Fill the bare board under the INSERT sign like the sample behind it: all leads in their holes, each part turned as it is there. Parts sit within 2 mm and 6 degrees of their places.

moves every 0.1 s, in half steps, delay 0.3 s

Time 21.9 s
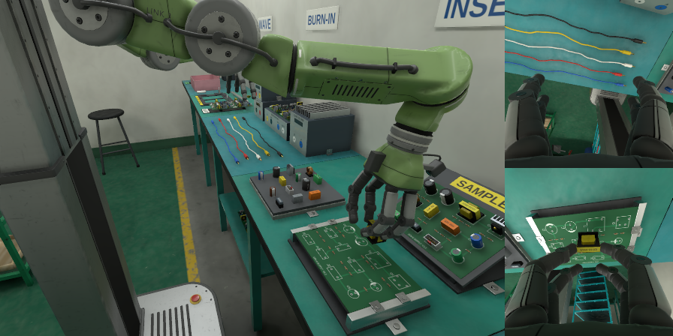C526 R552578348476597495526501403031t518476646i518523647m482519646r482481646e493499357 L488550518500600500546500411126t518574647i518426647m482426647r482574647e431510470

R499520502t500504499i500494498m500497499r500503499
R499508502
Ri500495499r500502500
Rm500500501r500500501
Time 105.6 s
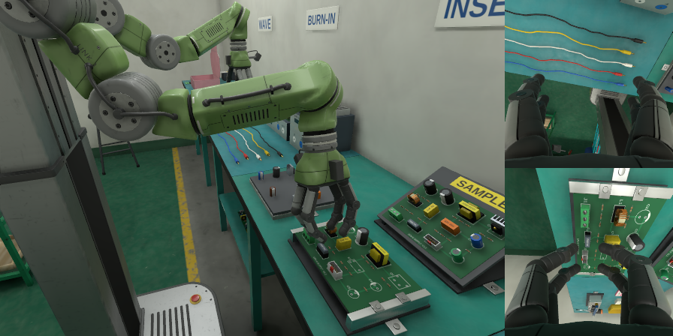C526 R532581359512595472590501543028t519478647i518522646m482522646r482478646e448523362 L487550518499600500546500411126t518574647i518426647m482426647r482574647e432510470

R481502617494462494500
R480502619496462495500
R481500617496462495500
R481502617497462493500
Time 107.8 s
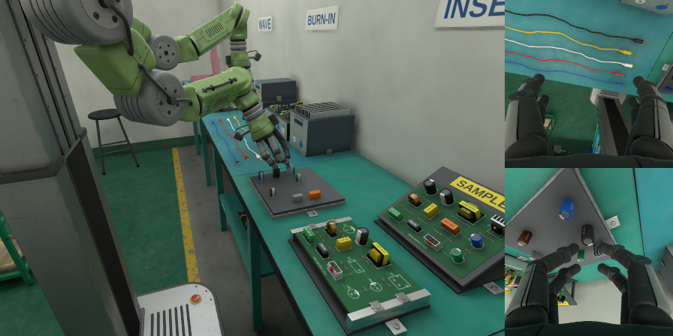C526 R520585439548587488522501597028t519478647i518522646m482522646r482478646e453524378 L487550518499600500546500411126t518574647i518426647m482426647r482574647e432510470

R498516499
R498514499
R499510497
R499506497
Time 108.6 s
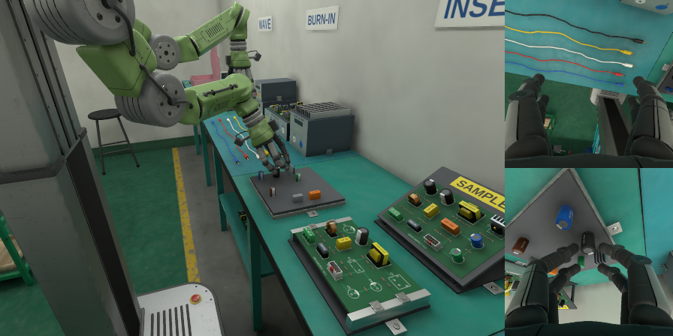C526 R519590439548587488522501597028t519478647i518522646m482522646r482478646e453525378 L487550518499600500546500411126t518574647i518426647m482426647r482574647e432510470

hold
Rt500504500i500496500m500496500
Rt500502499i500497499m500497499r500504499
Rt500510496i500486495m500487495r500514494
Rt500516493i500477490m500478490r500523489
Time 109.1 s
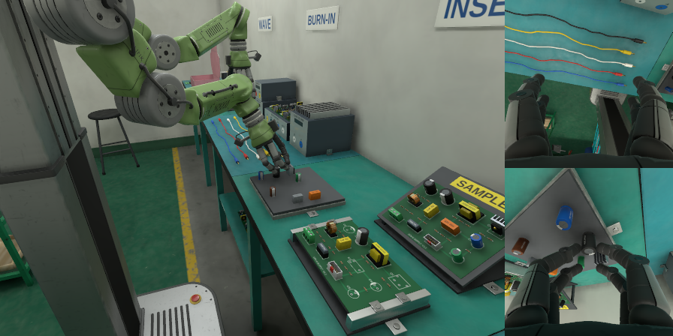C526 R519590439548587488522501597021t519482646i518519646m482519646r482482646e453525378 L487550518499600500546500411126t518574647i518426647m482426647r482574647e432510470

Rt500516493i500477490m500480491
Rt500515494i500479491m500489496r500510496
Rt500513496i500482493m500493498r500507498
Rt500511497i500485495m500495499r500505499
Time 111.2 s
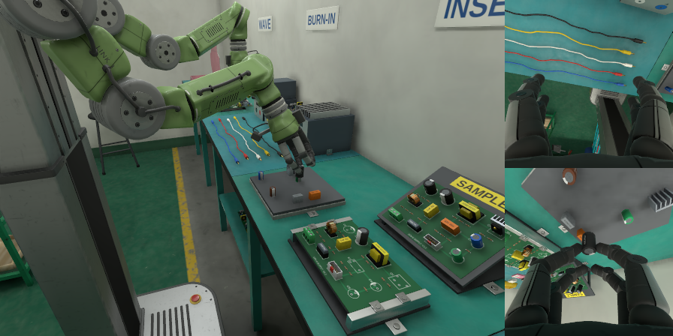C526 R536576407548587489522500598018t519484646i518517646m482511645r482490645e446525363 L487550518500600500546500411126t518574647i518426647m482426647r482574647e432510470

R547498400i500498500
R546500404t500502499
R536510421m500502500r500498500
R525522447i500498499
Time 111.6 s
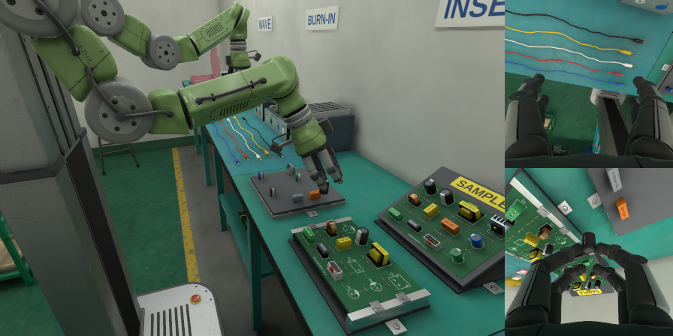C526 R547575385548587489522500598019t519483647i518518646m482514646r482487646e446525362 L487550518500600500546500411126t518574647i518426647m482426647r482574647e432510470

R513532471t500501500
R504536489t500502500i500496499m500499500r500501500
R499530497t500504499i500493498m500496499r500504499
R497518501t500505498m500495499r500505499
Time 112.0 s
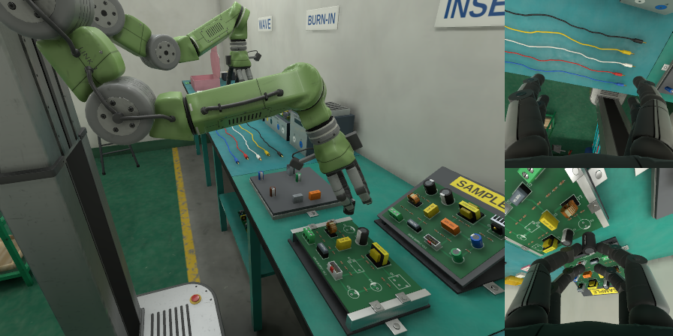C526 R554579370548587489522500598019t519483647i518519647m482516646r482485646e448525362 L488550518499600500546500411126t518574647i518426647m482426647r482574647e432510470

R498508499t500504498i500495498m500498499r500502499
R498502499t500503499i500496499m500501500r500499500
Rt500502500i500497499m500502501
Rm500502501r500498501
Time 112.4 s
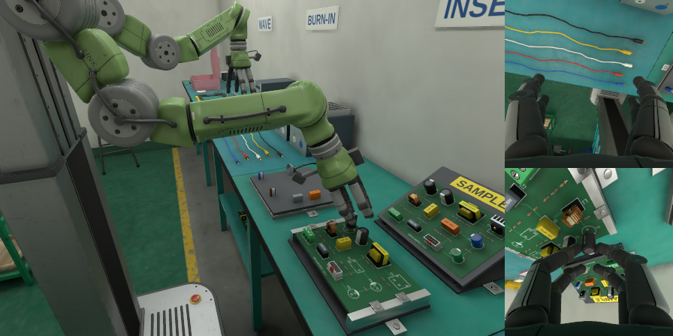C526 R554584370548587488522501597018t519484647i518518647m482513645r482489645e448526362 L488550518499600500546500411126t518574647i518426647m482426647r482574647e432510470

Rt500502499i500498499m500502501r500498501
Rr500498501
Rt500501499m500502500
hold
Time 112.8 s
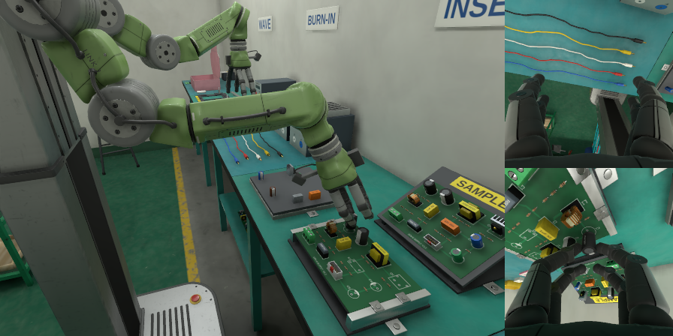C526 R554585370548587488522501597019t519483647i518518647m482514646r482487645e448526362 L488550518499600500546500411126t518574647i518426647m482426647r482574647e432510470

hold
Rt500504499i500495499m500497499r500503499
Rt500506498i500492498m500494498r500505498
Rm500494498r500506498
Ri500493498m500497500r500502499
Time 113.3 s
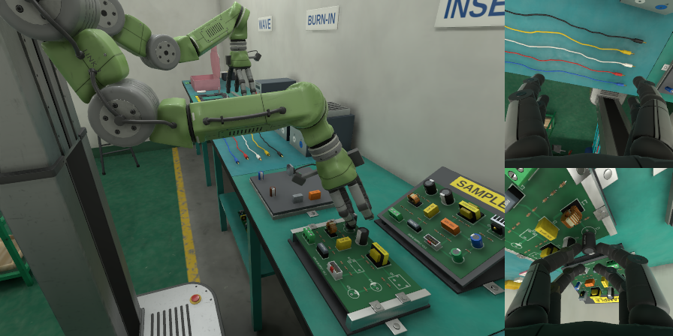C526 R554584370548587488522501597019t519483647i518518646m482516646r482486646e448526362 L488550518499600500546500411126t518574647i518426647m482426647r482574647e432510470

Rt500503499i500495498m500501501r500499500
Ri500496499m500503501r500497501
Rt500502499i500497499m500503501r500497501
Rt500502500m500503501r500497501
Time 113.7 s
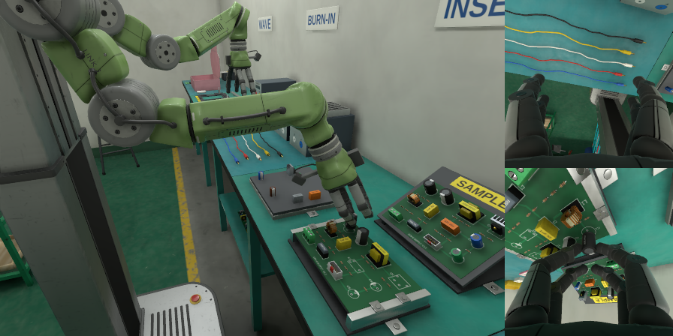C526 R554584370548587488522501597018t519484647i518518647m482513645r482489645e448526362 L488550518499600500546500411126t518574647i518426647m482426647r482574647e432510470

Ri500498499r500497501
R498500499500502500500t500502500m500502501
R498500499501504498500
R497500501501504498500t500501499
R496502500500504500500i500498500m500501500
R498504499
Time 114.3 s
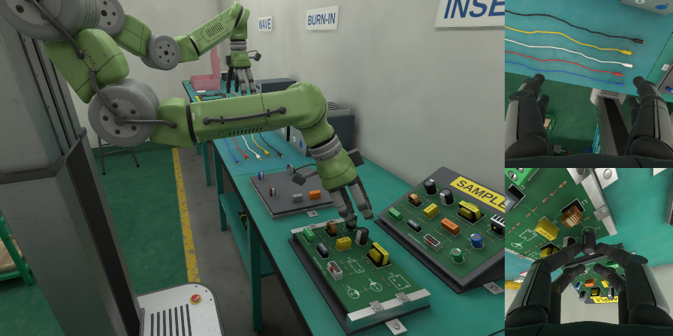C526 R554585370548587488523501597019t519483647i518518646m482515646r482486646e448526362 L488550518499600500546500411126t518574647i518426647m482426647r482574647e432510470

R498506499
R498506499t500503499i500496499m500499499r500501500
R498506499i500495498m500498499r500502499
R498504499m500498499
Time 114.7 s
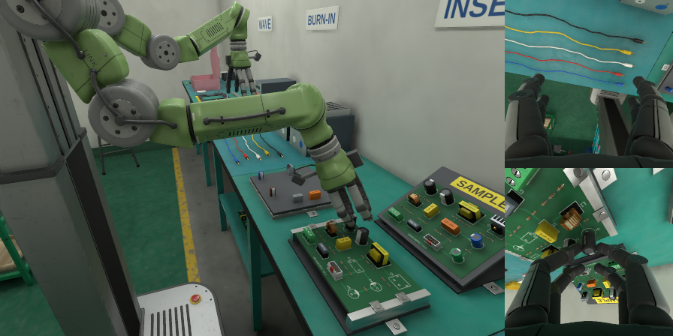C526 R554585370548587487525500597020t519483647i518519647m482516646r482486646e448526362 L487550518499600500546500411126t518574647i518426647m482426647r482574647e432510470

Rt500503499
Rt500504499i500495499m500498500r500502500
Rt500505499m500497500
Ri500494498m500498499
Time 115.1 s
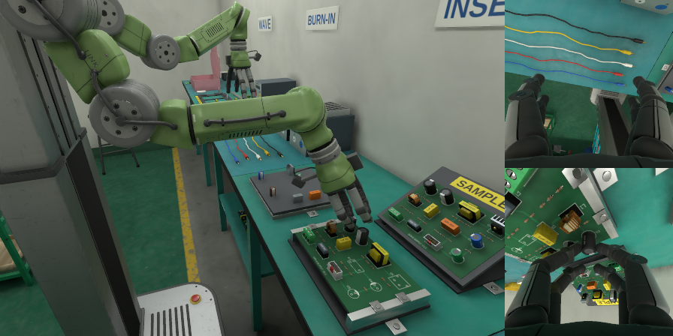C526 R554587370548587487525500597018t519483647i518518646m482514645r482487645e448526362 L487550518499600500546500411126t518574647i518426647m482426647r482574647e432510470

Rt500503499i500495499
Ri500496499m500502500r500499500
Rt500502499i500497499m500503501r500498500
Rm500503501
Rt500501500i500499500m500500501
Rt500501500i500499500m500498499r500501500
Rt500499500i500501500m500499499r500501500
Rt500498500i500502500m500501499r500499500
Rt500498500i500503500m500503500r500498500
Rt500497500i500503500m500503500r500497500
Rt500497500m500505501r500493501
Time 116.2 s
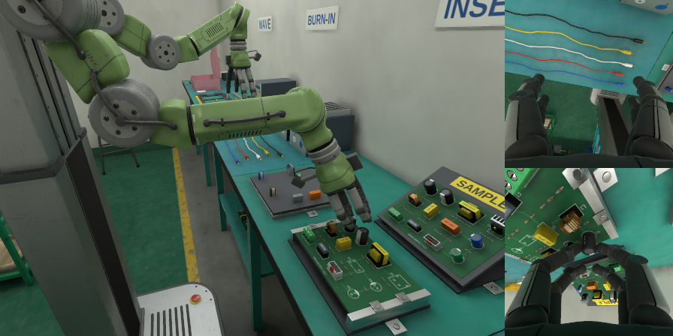C526 R554587370548587487525500597023t519481647i518520647m482514645r482487645e448526362 L488550518499600500546500411126t518574647i518426647m482426647r482574647e432510470

Rm500505502r500493501
Rm500505502
Rr500497501
Rm500502500
hold
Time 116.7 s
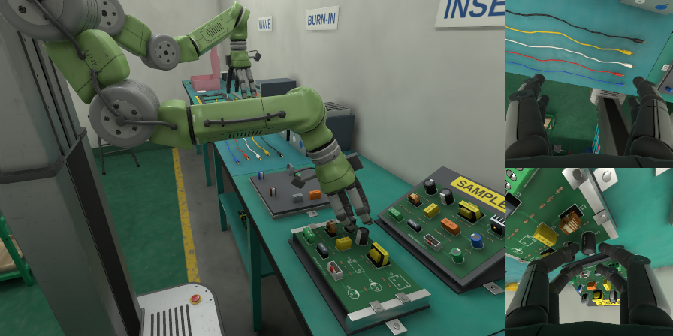C526 R554587370548587487525500597028t519478647i518522647m482520647r482480646e448526362 L487550518499600500546500411126t518574647i518426647m482426647r482574647e432510470

Rm500501500r500499500
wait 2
R498494499t500499500i500501500m500501500r500499500
R498486499
R498474503502498501500m500501500
R494468510501496503500
R485474533503492511500
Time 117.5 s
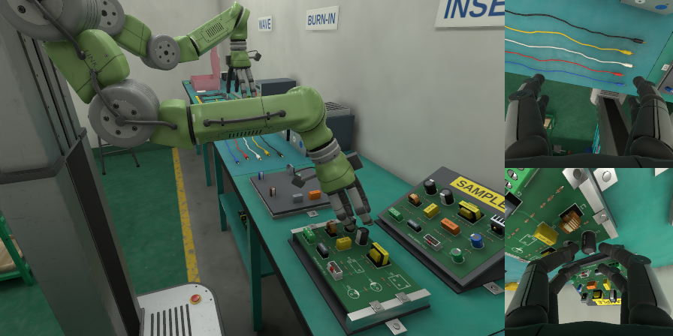C526 R554586370548587487525500597029t519478647i518523647m482522647r482478647e448526362 L488550518499600500546500411126t518574647i518426647m482426647r482574647e432510470

R476484560503488518500e517486506
R467494583503482525500
R460500597505478531500
R459502603505476534500
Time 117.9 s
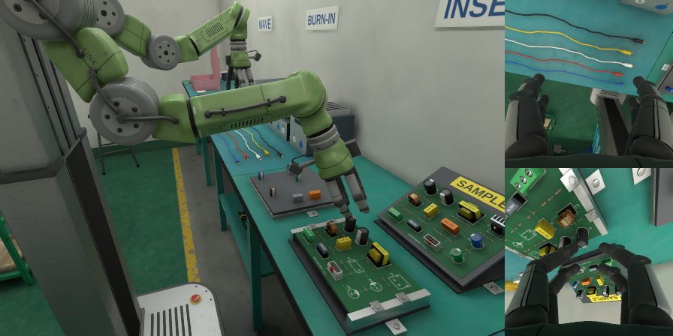C526 R552581375544589490521500598030t519478647i518523647m482523647r482477647e449525363 L487550518499600500546500411126t518574647i518426647m482426647r482574647e432510470

R458504605504476535500
R457502607503476534500
R457502607501476533500
R457504607500476535500
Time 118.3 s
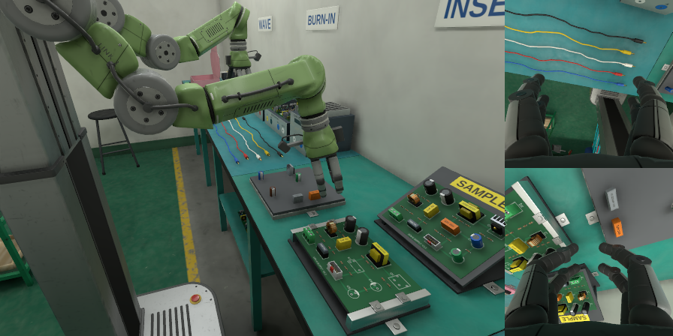C526 R542581399521598498503501600030t519478647i518523647m482523647r482477647e458522368 L488550518499600500546500411126t518574647i518426647m482426647r482574647e432510470

R458504608498476534500
R459504606496476533500
R461506600495478532500
R468510581496482526500
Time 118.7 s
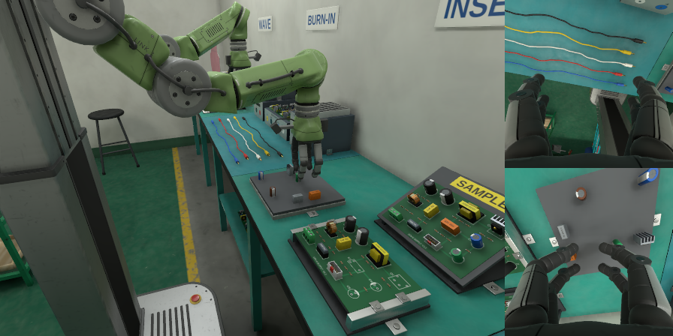C526 R532582422497600498485501599030t519478647i518523647m482523647r482477647e470517379 L487550518499600500546500411126t518574647i518426647m482426647r482574647e431510470

R475514557499488518500
R485512528501494510500
R495506509
R498502499
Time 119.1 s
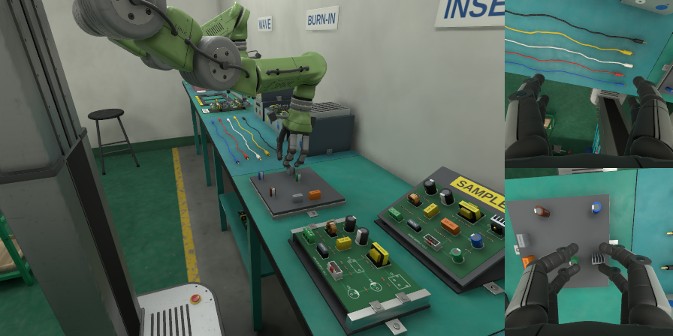C526 R524585440478597492471501596030t519478647i518523647m482523647r482477647e481510394 L488550518499600500546500411126t518574647i518426647m482426647r482574647e431510470

R498500496
hold
hold
R499500497500498500500
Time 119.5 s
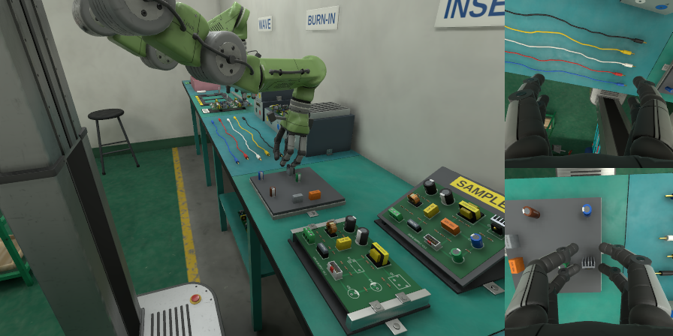C526 R523586442477597493471500596030t519478647i518523647m482523647r482477647e482509395 L487550518500600500546500411126t518574647i518426647m482426647r482574647e431510470

R499504497
R498508496
R499512495500498500500
R499514495
R499516497
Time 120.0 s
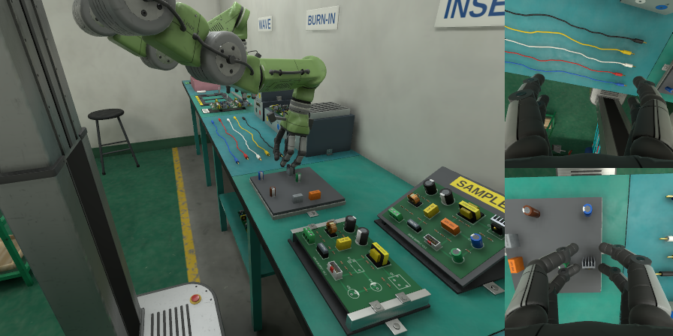C526 R523587442477597493470500595030t519478647i518523647m482523647r482477647e482509395 L487550518499600500546500411126t518574647i518426647m482426647r482574647e431510470

R498512499
hold
hold
hold
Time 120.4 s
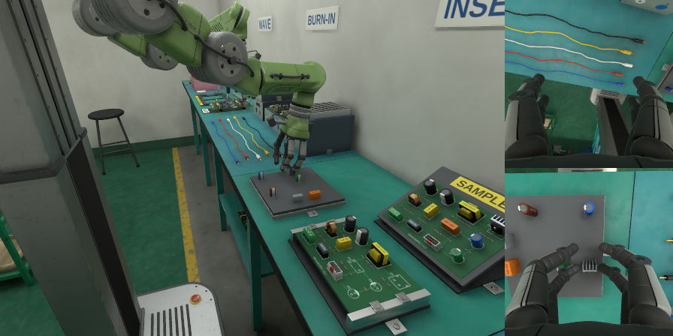C526 R523590441477597492469500595030t519478647i518523647m482523647r482477647e482509396 L487550518500600500546500411126t518574647i518426647m482426647r482574647e431510470

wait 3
R500500496
hold
R498498496
hold
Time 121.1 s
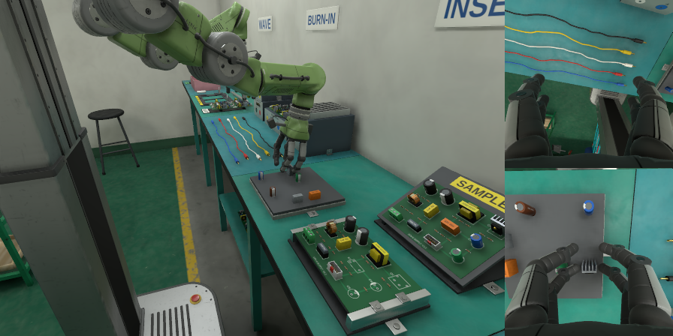C526 R523590441477597492469500595030t519478647i518523647m482523647r482477647e482509396 L487550518500600500546500411126t518574647i518426647m482426647r482574647e431510470

hold
Rt500505500i500495500m500495500r500505500
Rt500508498i500490497m500490497r500510497
Rt500502500i500498500m500498500r500502500
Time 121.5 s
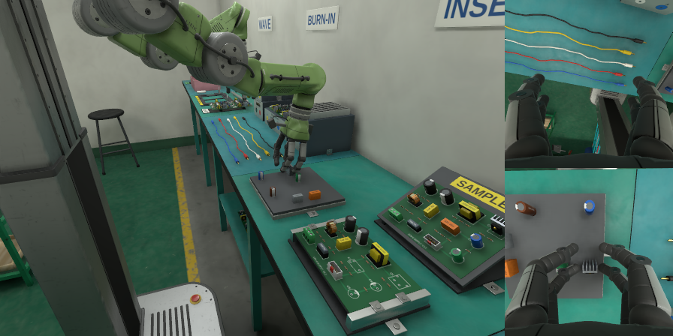C526 R523590441477597492469500595030t519478647i518523647m482523647r482477647e482510396 L487550518500600500546500411126t518574647i518426647m482426647r482574647e431510470

Rt500503499i500496499m500496499r500505499
Rt500510496i500486495m500484494r500516494
Rt500517493i500477490m500475489r500525489
Rt500496502i500504502m500499501r500500501
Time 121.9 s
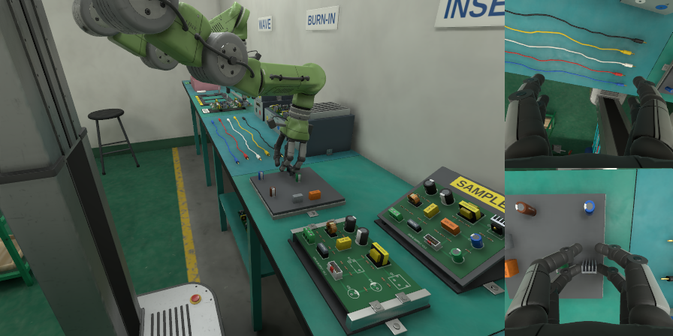C526 R523590441477597492469500595019t519483646i518517646m482519646r482481646e482510396 L487550518499600500546500411126t518574647i518426647m482426647r482574647e431510470

Rt500490504i500512505
hold
hold
R499494497
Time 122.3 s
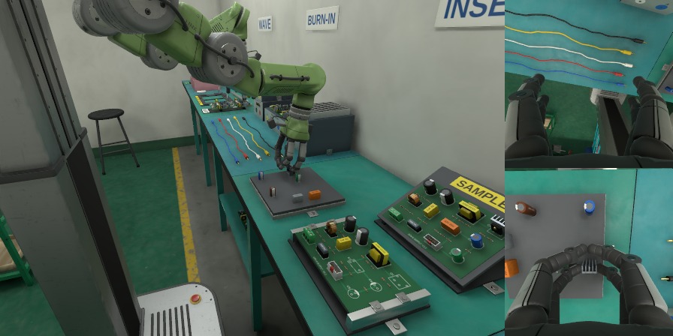C526 R523590441477597492469500595005t519488645i518509644m482519647r482482647e482510396 L487550518500600500546500411126t518574647i518426647m482426647r482574647e431510470

R499486497m500497499
R499468497r500502499
R498452496m500497499
R502448489500492500500m500497499r500503499
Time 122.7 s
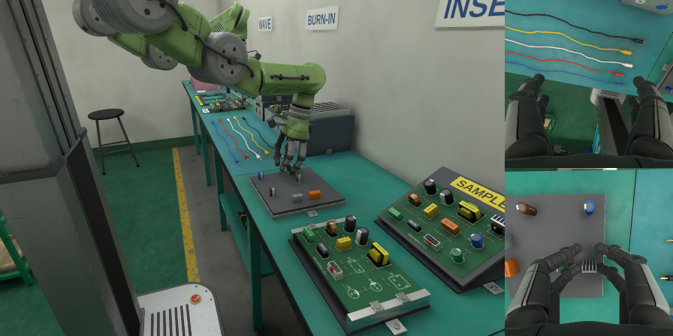C526 R524589441477597492469500595019t519483646i518517646m482519647r482481647e482509395 L487550518499600500546500411126t518574647i518426647m482426647r482574647e431510470

R507454476500480500500r500503499
R516470454500462500500m500496499
R524486433500444500500
R529494422499434502500r500504498e499486478
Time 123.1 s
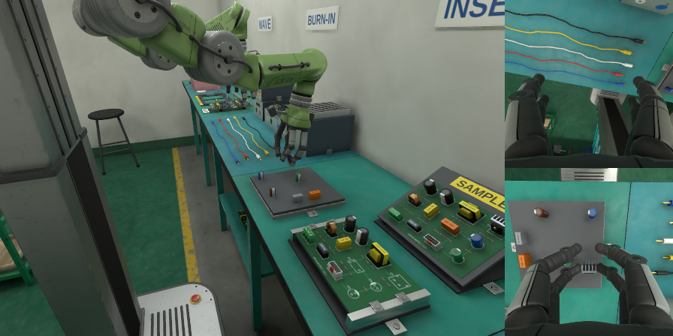C526 R524579439478597491463500593019t519483647i518517646m482519647r482481647e481508393 L487550518500600500546500411126t518574647i518426647m482426647r482574647e431510470

R532496416497430501500
R530498415498426499500
R530498415500426500500r500504499
R530496415500426500500m500496498
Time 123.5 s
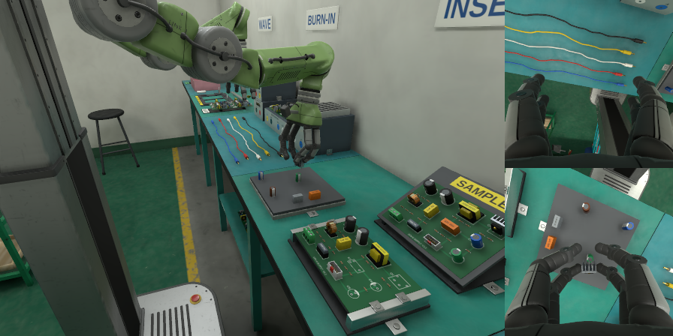C526 R531577423484597482425500566019t519483647i518517646m482518647r482481646e480507388 L488550518499600500546500411126t518574647i518426647m482426647r482574647e431510470

R530496415498428499500m500495498
R530498415498428499500r500505499
R530498415498428499500
R530498415500426500500
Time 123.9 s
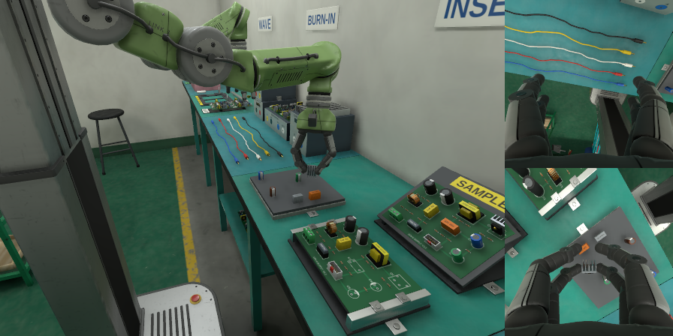C526 R538577405496597477402500517019t519483647i518517646m482518647r482481647e475507380 L487550518500600500546500411126t518574647i518426647m482426647r482574647e431510470

R530498415500426500500
R530498415498428499500r500506499
R530498415499428497500
R531496414501426498500e483494471
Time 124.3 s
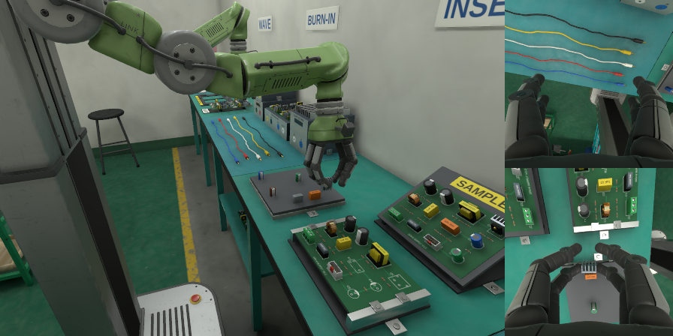C526 R546576386508597478407500463019t519483647i518517646m482518647r482481647e469509371 L487550518499600500546500411126t518574647i518426647m482426647r482574647e431510470

R528496414500428500500m500495499r500506498
R530496415498428499500
R531498414498428499500
R531496414498428499500m500494498r500506498
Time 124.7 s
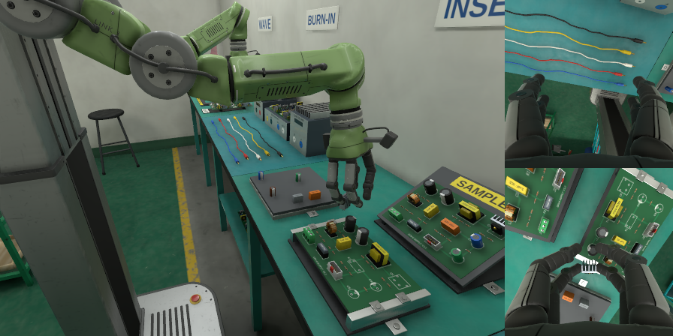C526 R553576368519597486439500421019t519483647i518517646m482518647r482482647e466508365 L487550518500600500546500411126t518574647i518426647m482426647r482574647e431510470

R533496415499426497500
R531498418501428498500
R529502422500434500500m500493498
R520514440498450499500
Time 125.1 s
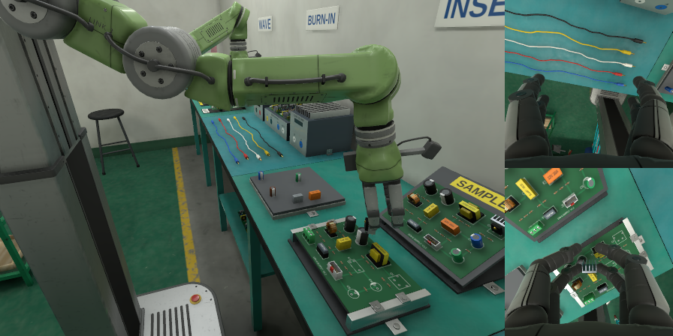C526 R561576350524597498489500401019t519483647i518517646m482518647r482482647e469506359 L488550518500600500546500411126t518574647i518426647m482426647r482574647e432510470

R514526462498466499500
R504534481498482499500
R499534495r500506497
R496526502
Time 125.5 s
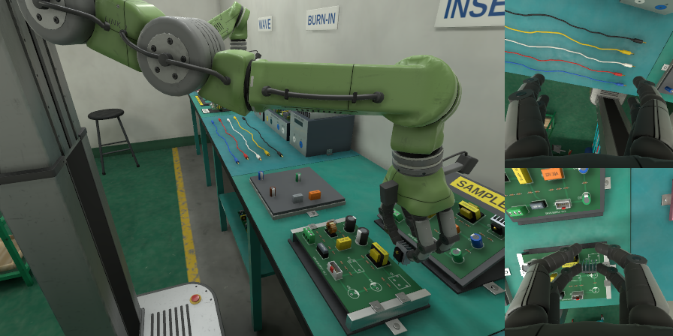C526 R566579337523597507527501404019t519483647i518517646m482518647r482482647e478505352 L488550518499600500546500411126t518574647i518426647m482426647r482574647e431510470

R499512502
Rm500492498
hold
Rr500507498
